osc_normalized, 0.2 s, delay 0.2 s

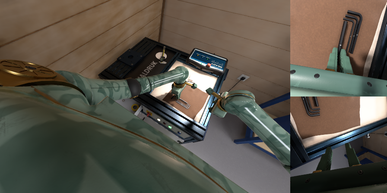R 479 -149 1022, 42 0 -91, 91 -2 42, 33. L 494 37 919, -2 -25 -97, -100 8 0, 8. Base. Head 34 60. Camera 79 38 1519, 41 28 -87, 57 -82 0

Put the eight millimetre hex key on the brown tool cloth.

[0.000, 0.000, 0.000, 0.000, 0.000, 0.000, 0.40, -0.002, -0.005, -0.004, 0.000, 0.000, 0.000, 0.58, 0.000, 0.000, 0.000, 0.000, 0.000]
